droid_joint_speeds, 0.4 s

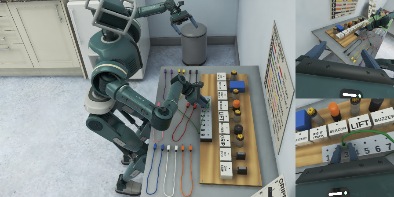R joints 76 36 -96 118 -149 81 -90, 497 -105 63, 67 -1 -74, -1 -100 0, 23. L joints -45 68 55 110 -46 63 -61, 391 377 225, 53 -76 -39, -82 -57 0, 110. Torso joints 310. Base. Camera 474 -1379 1293, -16 72 -67, 99 12 -11

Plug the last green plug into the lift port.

[0.05, 0.02, 0.03, 0.11, 0.06, 0.09, 0.01, 0.79, 0.00, 0.00, 0.00, 0.00, 0.00, 0.00, 0.00, 0.00, 0.000, 0.000, 0.000, 0.000]
